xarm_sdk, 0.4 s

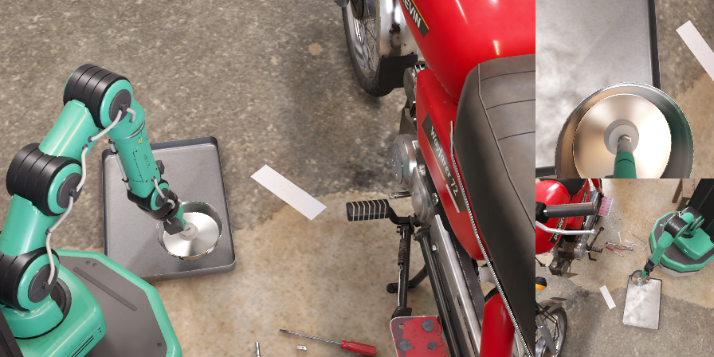R 499 47 88, 40 3 -92, 71 -64 29, 0. Camera -318 -809 1577, 53 41 -75, 59 -80 -2
arm.set_servo_cartesian([499.1, 47.2, 88.4, 162.7, -16.2, 52.8])
arm.set_gripper_position(0)

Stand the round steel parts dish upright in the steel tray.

arm.set_servo_cartesian([486.4, 112.1, 41.3, 165.3, -13.6, 60.6])
